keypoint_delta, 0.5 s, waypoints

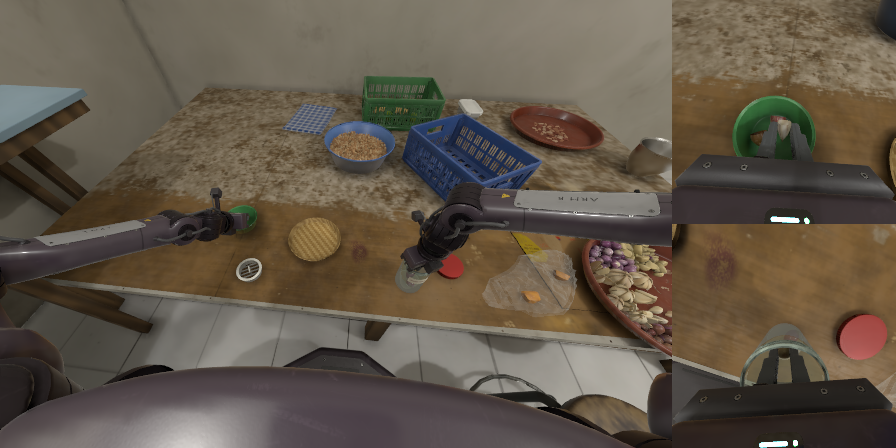R 224 586 295, -3 99 10, 94 0 34, 16. L -334 615 509, 4 69 72, 100 0 -5, 18. Base. Head 5 52. Camera 668, 0 79 61, 100 0 0

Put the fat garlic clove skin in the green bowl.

R500500500487501495515500505 L500499501515501498485501499 B500500500
